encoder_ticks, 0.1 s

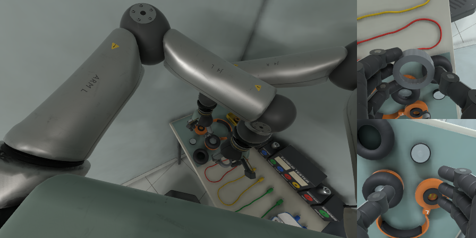R joints 108 14 -113 106 -67 12 126, 471 -30 107, 0 0 -100, 57 82 0, 56, tips 0 -38 145, 23 36 146, 0 36 146, -23 36 147. L joints 112 -13 -101 105 -70 16 138, 328 -138 142, 0 1 -100, -32 95 1, 46, tips 0 29 144, 23 -26 146, 0 -35 147, -23 -25 146. Torso joints 708. Base. Camera 129 13 626, 60 12 -79, 19 -98 0
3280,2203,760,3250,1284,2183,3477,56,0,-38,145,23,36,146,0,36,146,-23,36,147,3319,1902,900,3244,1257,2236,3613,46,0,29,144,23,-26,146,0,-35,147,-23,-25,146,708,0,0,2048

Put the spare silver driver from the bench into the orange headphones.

3252,2173,752,3254,1306,2152,3493,57,0,-38,144,23,36,146,0,36,146,-23,36,146,3319,1901,900,3244,1257,2236,3614,32,0,-7,127,23,-8,141,0,-5,138,-23,-11,143,708,0,0,2048
